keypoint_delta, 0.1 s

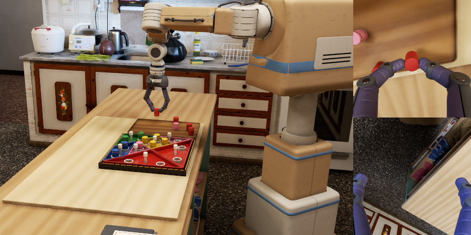R 363 258 1865, 0 100 0, -89 0 -46, 126, tips 0 -74 146, 0 74 147. L -68 505 1658, 0 100 0, -95 0 33, 16, tips 0 16 146, 0 -17 146. Base. Camera 1430, 1 31 95, 100 -3 0

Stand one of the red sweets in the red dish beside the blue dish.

L495484475515500494487499503t500491497i500514495 B500500500
